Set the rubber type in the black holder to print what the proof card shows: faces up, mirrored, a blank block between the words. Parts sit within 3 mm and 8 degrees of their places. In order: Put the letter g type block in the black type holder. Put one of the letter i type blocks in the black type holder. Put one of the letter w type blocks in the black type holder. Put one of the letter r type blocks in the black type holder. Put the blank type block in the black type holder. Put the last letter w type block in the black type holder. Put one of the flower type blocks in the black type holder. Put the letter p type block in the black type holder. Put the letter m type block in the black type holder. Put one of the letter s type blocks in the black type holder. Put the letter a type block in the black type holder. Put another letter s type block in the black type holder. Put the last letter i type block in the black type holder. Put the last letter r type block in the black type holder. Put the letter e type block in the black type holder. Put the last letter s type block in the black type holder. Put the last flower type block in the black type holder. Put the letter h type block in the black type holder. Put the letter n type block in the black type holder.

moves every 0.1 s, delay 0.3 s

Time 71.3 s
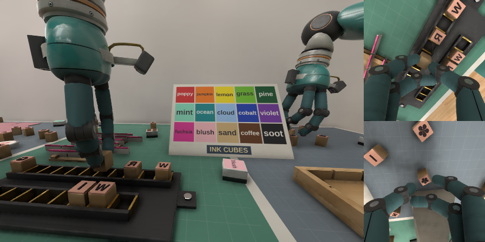C511 R574518330478597490497489401007t500479645i512520647m488487626e626465273 L475517292501600501538501407000t500514645i512485647m488512627e401449299

R500501500
hold
hold
Rt500507500i500493500
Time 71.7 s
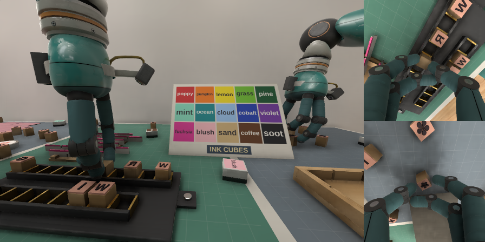C511 R573521329478597490498489401007t500479645i512520647m488487626e626467273 L475521292501600501538501407000t500514645i512485647m488511627e401452300

hold
hold
hold
Rt500503500i500496499
Rt500505499i500494498
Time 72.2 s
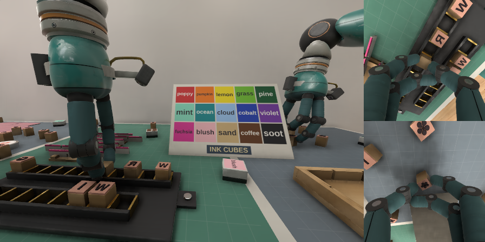C511 R573521329478597490498489401001t500483645i512516647m488487626e626467273 L475521292501600501538501407000t500514645i512485647m488511627e401452300

Rt500508499i500493498
Rt500509498i500492498
Rt500511496i500492497
Rt500511495i500491496
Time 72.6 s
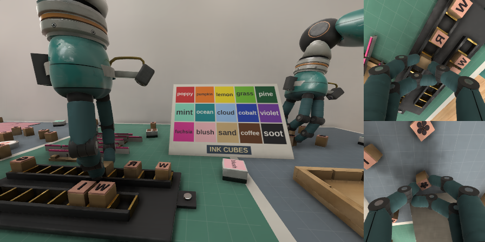C511 R573521329478597490498489401000t500484646i512514647m488488627e626467273 L475521292501600501538501407000t500514645i512485647m488511627e401452300

hold
hold
Lt500508500i500496500
Lt500514499i500493500
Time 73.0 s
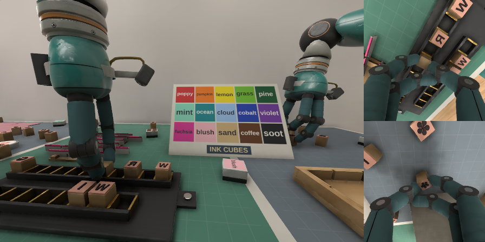C511 R573521329478597490498489401000t500486646i512514647m488489627e626467273 L475521292501600501538501407000t500514645i512485647m488511627e401452300

Lt500518499i500491500
Lt500505500i500495500
Lt500497501i500499500
Lt500489501i500503500
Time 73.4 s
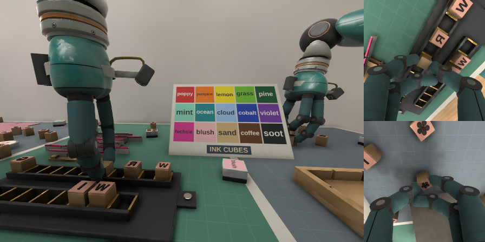C511 R573521329478597490497489401000t500486646i512515647m488489627e626467273 L475521292501600501538501407005t500520645i512483647m488513627e401452300

Lt500494500
hold
hold
R500485500 L500485500t500501500
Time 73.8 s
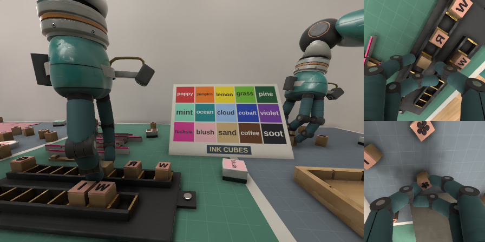C511 R573521329478597490498489401000t500486646i512515647m488489627e626467273 L475521292501600501538501407010t500523646i512479647m488513626e401452300

R499469500 L501470502
R497461497e498482501 L504469510500501500500
R493458495500501500500 L507475520500502500500
R489451493500502500500 L512475532500502500500
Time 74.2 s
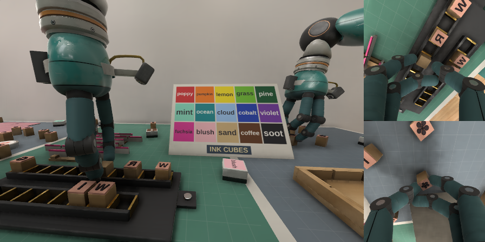C511 R573521329478597490498489401000t500486646i512515647m488489627e626466273 L475520292501600501538500407006t500520645i512481647m488513626e401450299

R485444491500503500500 L514473540500503500500
R477446485500504500500 L516475544500504500500e519492509
R469458479499505500500 L516479546500504501500
R459485474499507500500e493489505 L516478546500503501500
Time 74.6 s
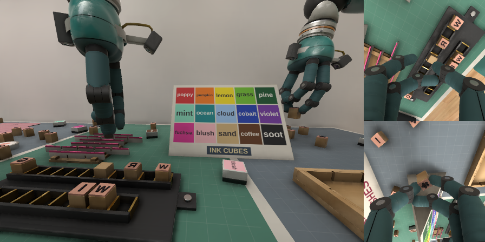C511 R570501328478597491496489401000t500486646i512515647m488489627e625459274 L478507301501600501536501407007t500521645i512481647m488513626e403446299

R452509470499509500500e493498507 L516475545500503500500
R449520467499510500500e491502510 L516473544501503500500
R448522467499510501500e487504514 L516474544501503500500
R448522467499510501500e482504518 L517480546501503500500
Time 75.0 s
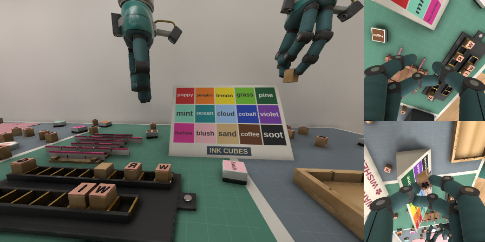C511 R557485319477597492488489401000t500486646i512515647m488489627e621452276 L485496320500600500531500405007t500521645i512481647m488513626e412443304

R448522467499510501500e477503521 L516491547500503500500
R448521467500510501500 L514512541500503500500
R447521466500510501500 L512533535501502500500
R446517466499510501500 L511544533501502500500
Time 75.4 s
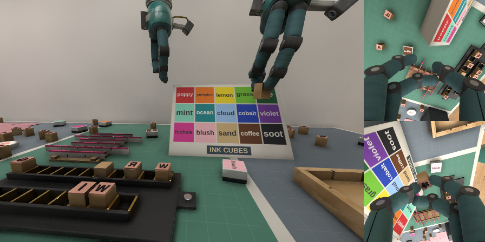C511 R534493305477597495473489404000t500486646i512515647m488489627e615452282 L492486340500600500526500404007t500521645i512481647m488513626e426441308

R448513467499510500500 L510543531501502500500
R453516470499510500500 L509541527501502500500
R461520474499508501500 L508537522
R471519481499506501500e465505510 L506530517
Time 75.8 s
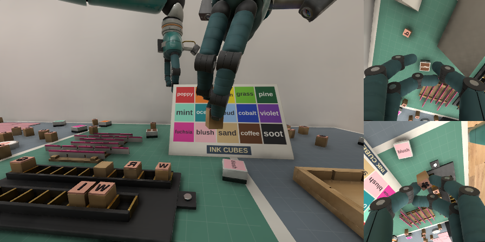C511 R512502291476597498460488409000t500486646i512515647m488489627e599453293 L498496356500600499522499403007t500521645i512481647m488513626e438447312

R481515488500504501500e478503506 L504521511501501500500
R491508494 L502510506e505503500
hold
hold
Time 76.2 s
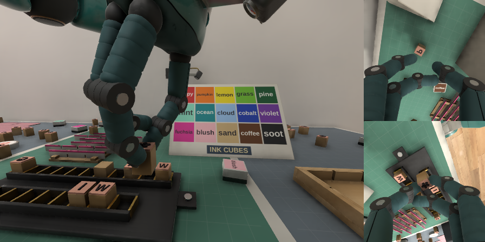C511 R496509281476597500450488414000t500486646i512515647m488489627e579454301 L501511365500600499521499402007t500521645i512481647m488513626e447456314

R500501500
R499500501
R497500503 L498501500
R495501505499500499500 L498504500
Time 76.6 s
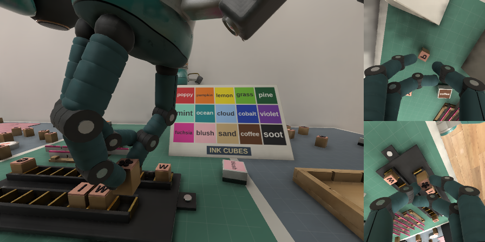C511 R492512279475597501448488415000t500486646i512515647m488489627e577454301 L502515367500600500520500402007t500521645i512481647m488513626e449457314

R494503506 L498507500
R494505506 L499508500
R497506504 L500509500
R499506501 L501510500
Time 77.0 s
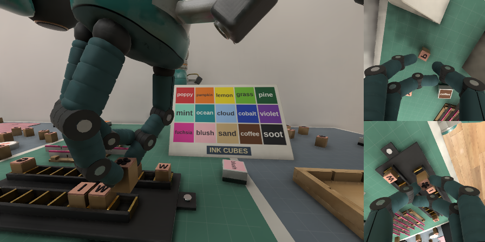C511 R491512280476597500448487416000t500486646i512515647m488489627e576455302 L501515367500600500520500402007t500521645i512481647m488513626e448458314

R500508500 L500509500
R500510499 L500508500500500499500
R500510500 L500507500
R500509500 L500506500
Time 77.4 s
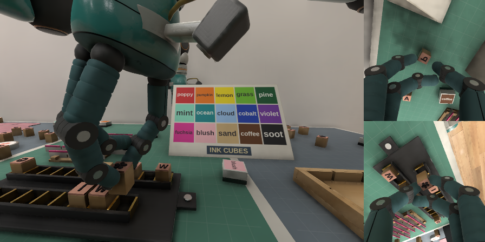C511 R489514281476597500448487416000t500486646i512515647m488489627e574456302 L501519367500600500520500402007t500521645i512481647m488513626e448460314

R500509500 L500504500
R500508500 L500503500
R500505500
R500502500
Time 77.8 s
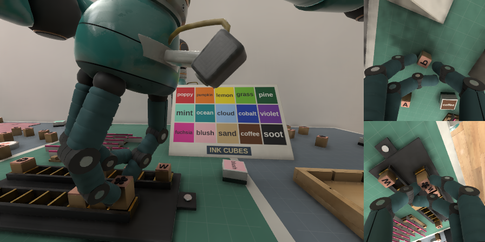C511 R489519281476597500448487415000t500486646i512515647m488489627e574459302 L501522367501600500520500402007t500521645i512481647m488513626e447461314

hold
hold
Lt500493500i500506500
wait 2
Lt500497500
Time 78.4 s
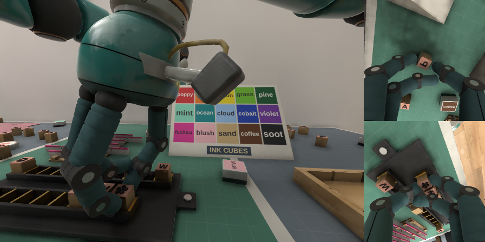C511 R489521281476597500448487415000t500486646i512515647m488489627e574461303 L501523367501600500520500402007t500521645i512481647m488513626e447462314

Li500504499
Li500506499
Lt500497499i500507499
Lt500494498i500508498
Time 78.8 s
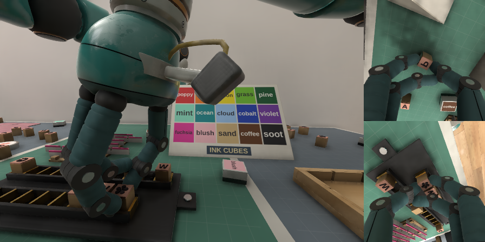C511 R489521281476597500448487415000t500486646i512515647m488489627e574461303 L501523367501600500520500402001t500516646i512485647m488512627e447462314

Lt500492497
Lt500489496i500507497
Lt500487495i500506496
Lt500486495
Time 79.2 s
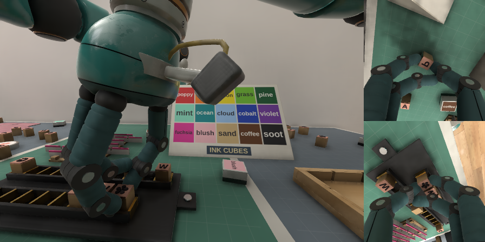C511 R489521281476597500448487415000t500487646i512515647m488489627e574461303 L501523367501600500520500402000t500517646i512487647m488512627e447462314

Rt500491500i500504500
Rt500484499i500507500
Rt500483498i500510500
Rt500493500i500505500
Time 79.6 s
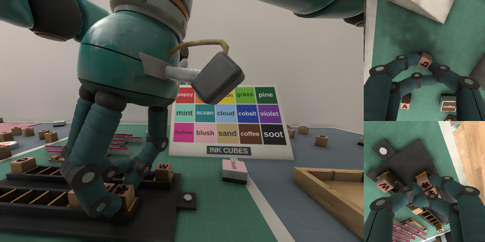C511 R489521281476597500448487415000t500487646i512515647m488489627e574461303 L501523367501600500520500402000t500514646i512485647m488512627e447462314

Rt500503501i500501500
Rt500507501i500497500
Rt500507500
Rt500504500
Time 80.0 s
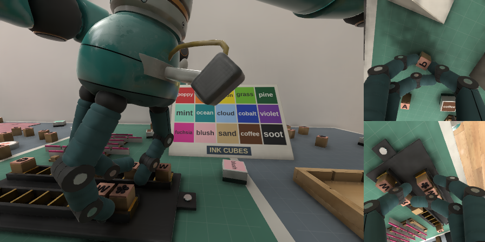C511 R489521281476597500448487415017t500471644i512523647m488487626e574461303 L501523367501600500520500402000t500513645i512484647m488511627e447462314

hold
hold
hold
R500485500 L500485500
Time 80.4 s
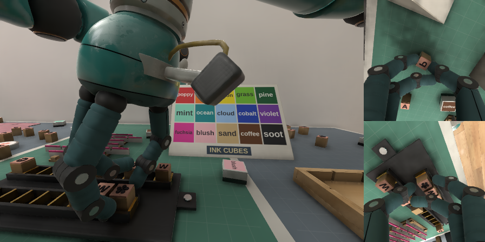C511 R489521281476597500448487415008t500479645i512520647m488487626e574461303 L501523367501600500520500402000t500513645i512484647m488511627e447462314

R502470501 L499470499500499500500
R512469509 L497465492500491500500
R523476518500500498500 L494471484500481500500
R534476527500500497500 L490469478500471500500
R542473533500499497500 L487465473499464500500
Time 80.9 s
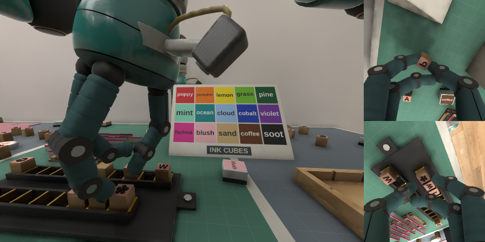C511 R490515281476597500448487416007t500479646i512520647m488487626e575457302 L501517367501600500520500402000t500513645i512484647m488511627e447458314

R546476536500499497500 L486463470499461500500
R548480537500499496500 L486462469499459500500
R547480537500500496500e533490481 L486463469499459500500
R547476537500500496500 L485465469499458501500
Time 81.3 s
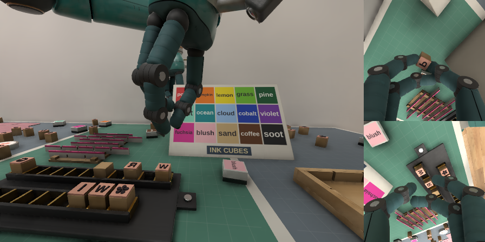C511 R501505290478598500448489415007t500479646i512520647m488487626e589452298 L498505359501600501550501414000t500513645i512484647m488511627e437450312

R546475536501499496500 L485479469499458501500e478480487
R546475536500499496500 L485496468499457500500
R546475537500500497500 L485509469499457500500
R546478537500500497500 L485517469499457500500
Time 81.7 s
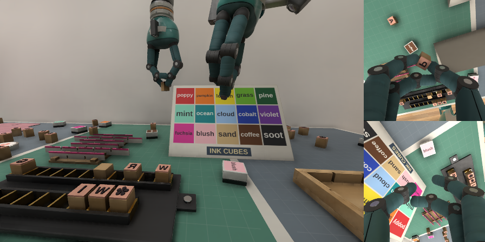C511 R524494308484599500448491415007t500479646i512520647m488487626e604449289 L491487345500600501593500464000t500513645i512484647m488511627e426440308

R548487538501499496500 L486521469499457500500
R549496539501499496500e506498495 L486521468499457501500e479499489
R549505538500500496500 L486521469499457501500e481498489
R548512537500500496500 L485520469500457500500e481498488
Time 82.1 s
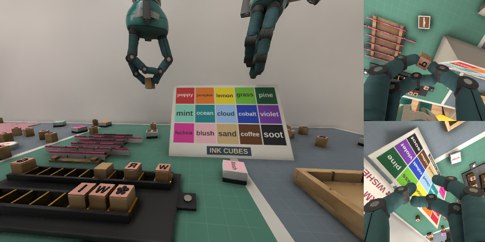C511 R544483323488599499448493415007t500479646i512520647m488487626e610447284 L484489331499600501596500527000t500513645i512484647m488511627e415437303

R543526534501500496500 L485518469500457500500e481497487
R538539531501500496500 L485517469499457500500
R537545530501499497500 L486516469499457500500
R536543530501499497500 L486516469499458500500
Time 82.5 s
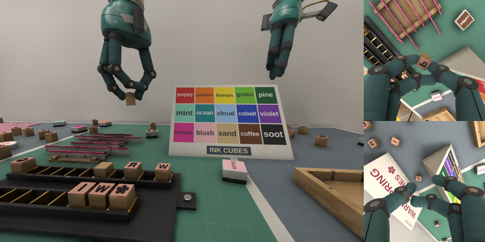C511 R566484340493600499449495414007t500479646i512520647m488487626e612447283 L478498317499600500562501579000t500513645i512484647m488511627e406437298

R533541527501500497500 L486519471499461500500
R527537522501500498500 L488521475499466500500
R520530517501500498500 L491518481499473500500e493501494
R513521511 L494512487499481500500
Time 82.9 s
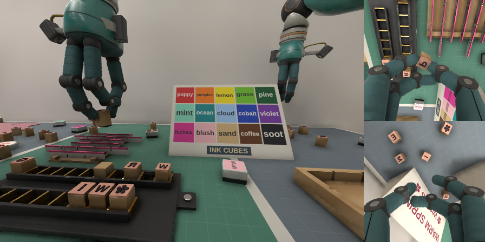C511 R583501353497600499449498414007t500479646i512520647m488487626e612455285 L472505303499600499504501600000t500513645i512484647m488511627e399436293

R507510506 L497506493500490500500
hold
hold
hold
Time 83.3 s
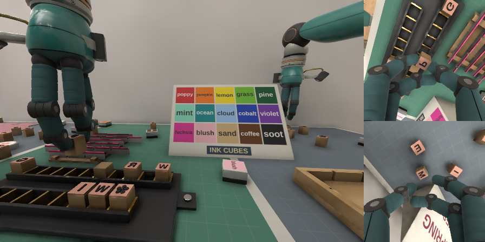C511 R592514360500600500449500414007t500479646i512520647m488487626e609461288 L468512295500600498464501593000t500513645i512484647m488511627e395437290

L500503503499501501500
R500500499500499500500 L500506504498501502500
R500503499 L500507503
R500506500 L500506501
